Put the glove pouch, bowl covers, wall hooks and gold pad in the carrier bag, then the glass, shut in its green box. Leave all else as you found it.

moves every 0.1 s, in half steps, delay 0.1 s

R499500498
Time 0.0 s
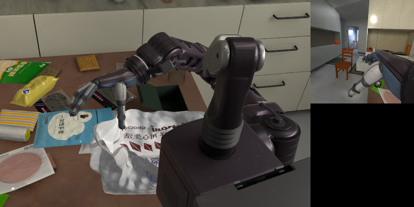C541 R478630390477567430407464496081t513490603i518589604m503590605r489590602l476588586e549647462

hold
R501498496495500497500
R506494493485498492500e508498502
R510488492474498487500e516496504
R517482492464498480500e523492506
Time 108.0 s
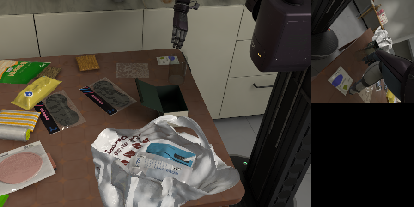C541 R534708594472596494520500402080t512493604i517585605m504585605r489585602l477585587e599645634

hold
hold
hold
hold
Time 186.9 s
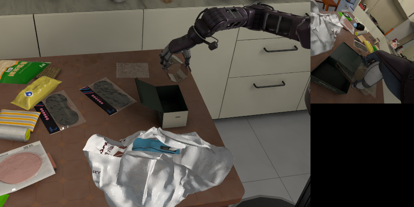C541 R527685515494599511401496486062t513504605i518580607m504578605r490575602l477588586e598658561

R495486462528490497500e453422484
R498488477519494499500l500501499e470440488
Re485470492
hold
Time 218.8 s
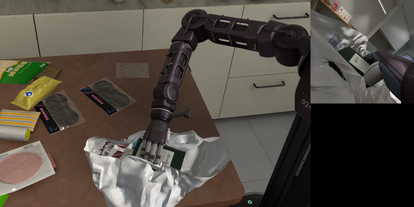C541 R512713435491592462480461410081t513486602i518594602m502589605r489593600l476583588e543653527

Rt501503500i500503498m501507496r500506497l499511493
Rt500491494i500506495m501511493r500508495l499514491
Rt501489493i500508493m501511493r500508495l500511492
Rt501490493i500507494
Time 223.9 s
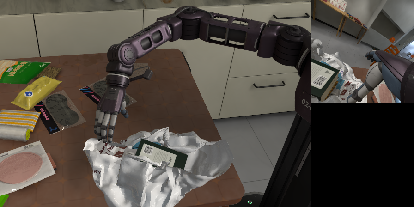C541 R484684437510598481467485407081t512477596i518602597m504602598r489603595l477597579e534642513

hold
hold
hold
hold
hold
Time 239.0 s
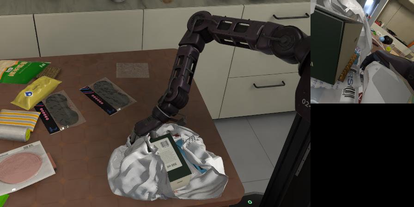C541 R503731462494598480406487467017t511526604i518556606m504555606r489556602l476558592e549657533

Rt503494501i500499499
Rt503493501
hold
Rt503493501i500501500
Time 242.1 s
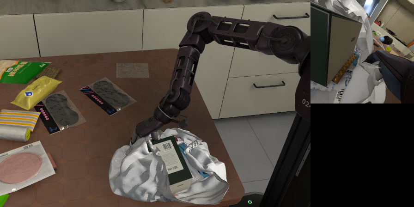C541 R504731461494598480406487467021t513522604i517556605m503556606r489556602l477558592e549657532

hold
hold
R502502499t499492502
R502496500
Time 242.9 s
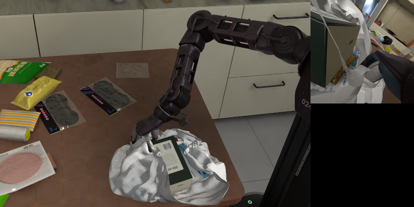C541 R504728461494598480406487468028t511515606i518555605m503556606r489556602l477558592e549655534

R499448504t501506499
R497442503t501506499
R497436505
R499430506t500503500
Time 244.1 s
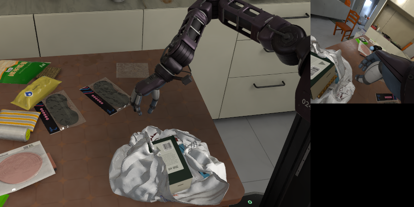C541 R502690465494598480406487467020t513523605i518556605m503556606r489556602l477558592e556637542

R500486500
hold
hold
hold
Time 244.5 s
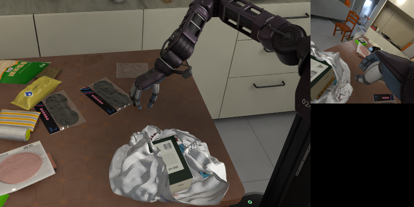C541 R502687465494598480406487467020t513523605i518556605m503556606r489556602l477558592e556637542

hold
hold
R500500498
hold
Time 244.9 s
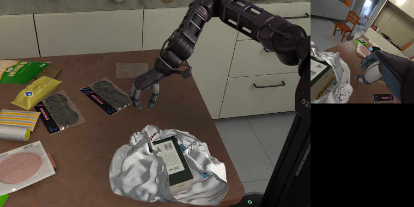C541 R502687465494598480406487467020t513523605i518556605m503556606r489556602l477558592e556637542

hold
hold
hold
R500500498
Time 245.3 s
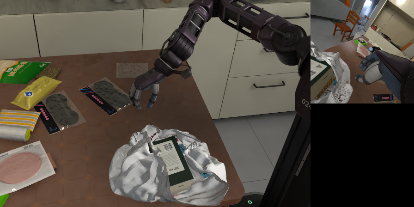C541 R502687465494598480406487467020t513523605i518556605m503556606r489556602l477558592e556637542

hold
hold
hold
hold
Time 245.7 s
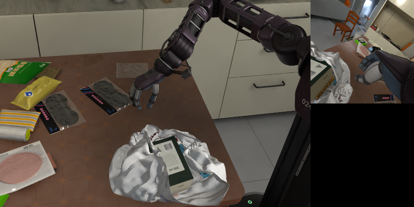C541 R501687465494598480406487467020t513523605i518556605m503556606r489556602l477558592e556637542

hold
hold
hold
hold
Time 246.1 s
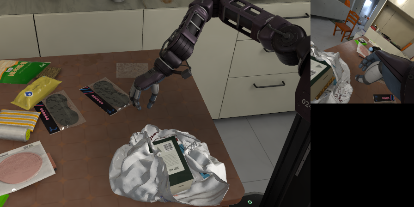C541 R501687465494598480406487467020t513523605i518556605m503556606r489556602l477558592e556637542

hold
hold
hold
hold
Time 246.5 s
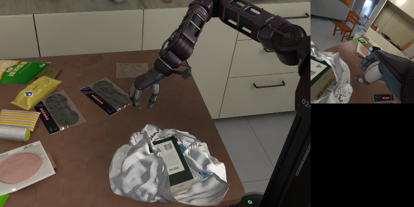C541 R501687465494598480406487467020t513523605i518556605m503556606r489556602l477558592e556637542

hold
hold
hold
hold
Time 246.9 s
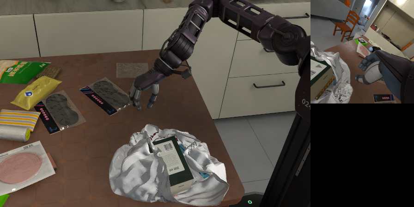C541 R501687465494598480406487467020t513523605i518556605m503556606r489556602l477558592e556637542

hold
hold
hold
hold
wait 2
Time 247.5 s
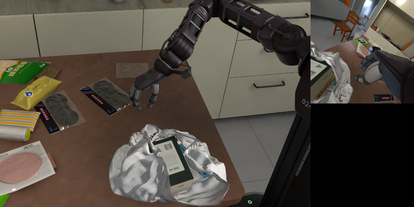C541 R501687465494598480406487467020t513523605i518556605m503556606r489556602l477558592e556637542

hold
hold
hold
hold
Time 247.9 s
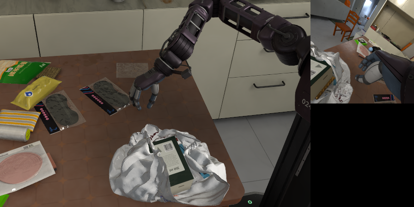C541 R501687465494598480406487467020t513523605i518556605m503556606r489556602l477558592e556637542

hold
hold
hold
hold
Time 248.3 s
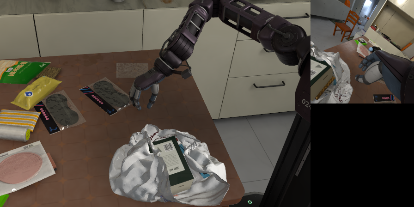C541 R501687465494598480406487467020t513523605i518556605m503556606r489556602l477558592e556637542

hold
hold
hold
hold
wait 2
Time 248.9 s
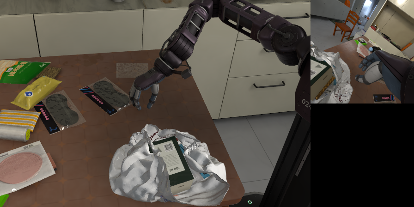C541 R501687465494598480406487467020t513523605i518556605m503556606r489556602l477558592e556637542

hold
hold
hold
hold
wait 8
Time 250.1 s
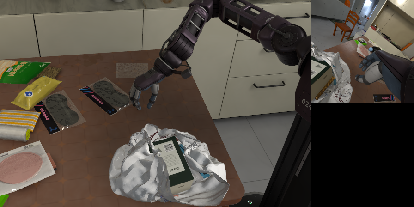C541 R501687465494598480406487467020t513523605i518556605m503556606r489556602l477558592e556637542

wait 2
R501494504t500493500i500507500m500507500r500506500l500507500
R501486513503502503500t500481500i500518500m500519500r500515500l499517500
R500474525506504508500t500471500i500528500m500527500r500526501l500522497
R499462537510506511500t500472497i500526498m501523500r501524500l499522493
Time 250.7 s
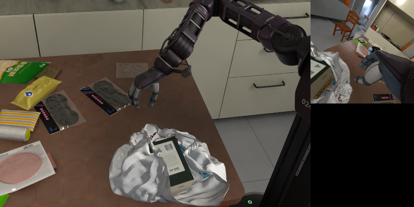C541 R501686467492598481406487468044t512511605i518568606m503569606r489567603l476571592e558635543

R497454551511506513500t500482497i500517498m501518499r501517498l501514494e537470524
R497450561513508514500m500509498r500510498l500508496
R497452569514508516500
R496456573514508516500
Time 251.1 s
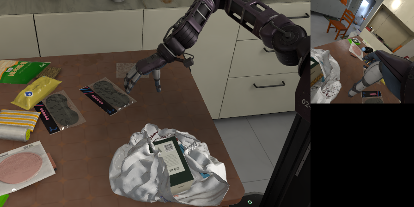C541 R500677478483598489406481471081t512488603i518591604m503590605r490590602l476589585e566629548

R495462577514508516500m500501500r500501500
R493468575514508516500
R495474569515508514500
R495478559512508511500
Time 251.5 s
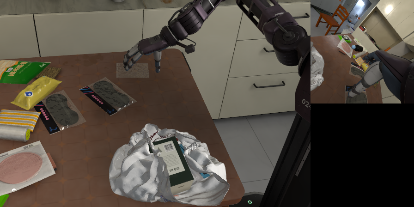C541 R499670494472596500407473474081t512488603i518591603m503591604r489592601l476589585e576621552

R497484543508506508500
R497488526507504506500
R499494512
R500498502501500502500
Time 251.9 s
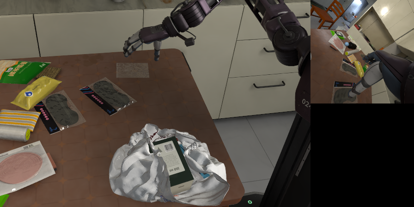C541 R498667502467594506408469475081t512488603i518591603m503591604r489592601l476589585e581619552

R500500498
hold
hold
hold
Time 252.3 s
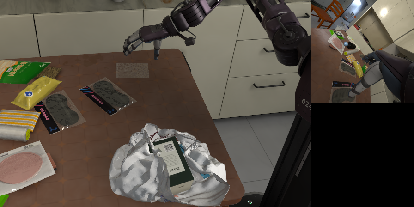C541 R498667502466594506408469475081t512488603i518591603m503591604r489592601l476589585e581619553

hold
hold
hold
hold
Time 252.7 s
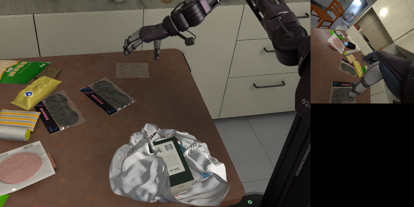C541 R498667502466594506408469475081t512488603i518591603m503591604r489592601l476589585e581619553

hold
hold
hold
hold
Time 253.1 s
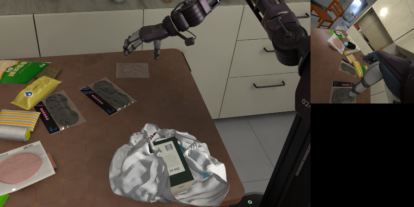C541 R498667502466594506408469475081t512488603i518591603m503591604r489592601l476589585e581619553

hold
hold
hold
hold
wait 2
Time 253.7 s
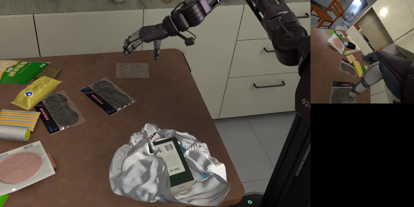C541 R498667502466594506408469475081t512488603i518591603m503591604r489592601l476589585e581619553

hold
hold
hold
hold
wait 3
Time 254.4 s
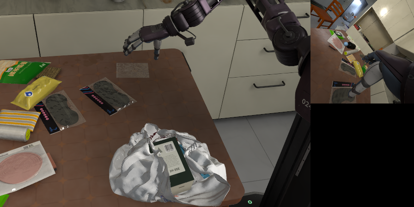C541 R498667502466594506408469475081t512488603i518591603m503591604r489592601l476589585e581619553

hold
hold
hold
hold
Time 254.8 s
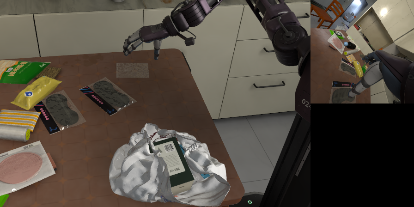C541 R498667502466594506408469475081t512488603i518591603m503591604r489592601l476589585e581619553

hold
hold
hold
hold
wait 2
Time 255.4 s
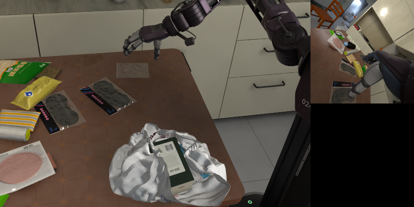C541 R498667502466594506408469475081t512488603i518591603m503591604r489592601l476589585e581619553

hold
hold
hold
hold
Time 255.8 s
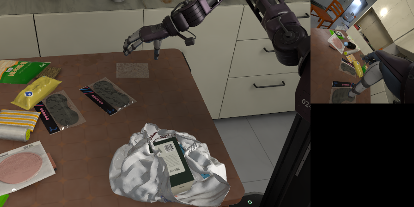C541 R498667502466594506408469475081t512488603i518591603m503591604r489592601l476589585e581619553

hold
hold
hold
hold
hold
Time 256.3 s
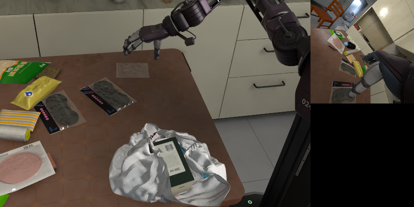C541 R498667502466594506408469475081t512488603i518591603m503591604r489592601l476589585e581619553

hold
hold
hold
hold
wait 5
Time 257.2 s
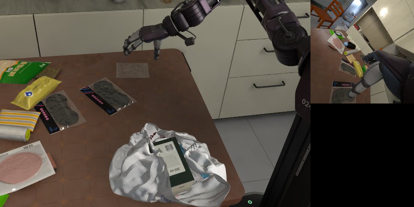C541 R498667502466594506408469475081t512488603i518591603m503591604r489592601l476589585e581619553

hold
hold
hold
hold
hold
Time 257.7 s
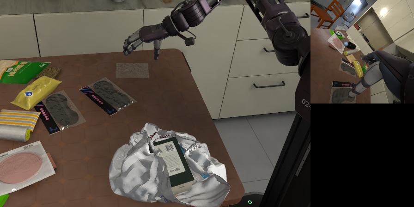C541 R498667502466594506408469475081t512488603i518591603m503591604r489592601l476589585e581619553

hold
hold
hold
hold
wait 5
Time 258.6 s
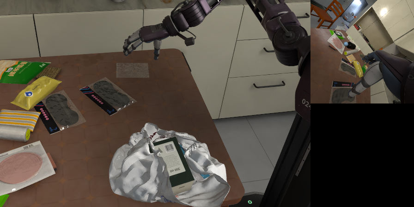C541 R498667502466594506408469475081t512488603i518591603m503591604r489592601l476589585e581619553

hold
hold
hold
hold
hold
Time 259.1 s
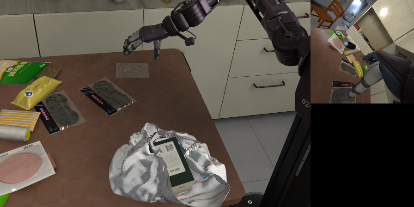C541 R498667502466594506408469475081t512488603i518591603m503591604r489592601l476589585e581619553

hold
hold
hold
hold
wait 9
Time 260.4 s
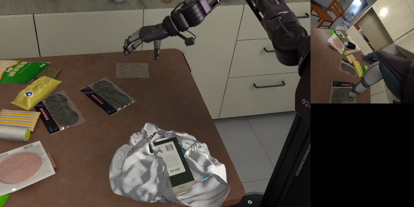C541 R498667502466594506408469475081t512488603i518591603m503591604r489592601l476589585e581619553

hold
hold
hold
hold
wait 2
